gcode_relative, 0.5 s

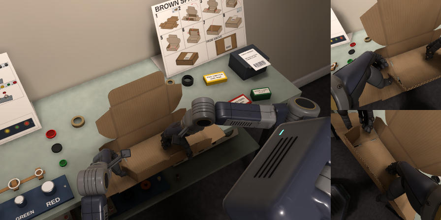R 475 -66 827, -22 -3 -97, 90 39 -22, 86, tips 15 -4 124, 21 98 125, 4 95 124, -12 99 121, -28 98 105. L 515 128 834, 0 -45 -90, -100 -1 0, 38, tips 14 -20 124, 21 -72 125, 4 -72 125, -12 -73 122, -28 -75 109. Base. Camera -46 258 1758, 57 -31 -76, -50 -87 -2

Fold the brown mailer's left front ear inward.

T1 G91 G1 X0.0 Y0.0 Z0.0 A0.0 B0.0 C0.0 S96.0
T1 M100 (middle) -0.4 -1.0 0.5
T2 G91 G1 X-7.5 Y-55.5 Z11.9 A-7.3 B0.0 C-13.2 S34.7
T2 M100 (thumb) 1.2 -1.2 0.0
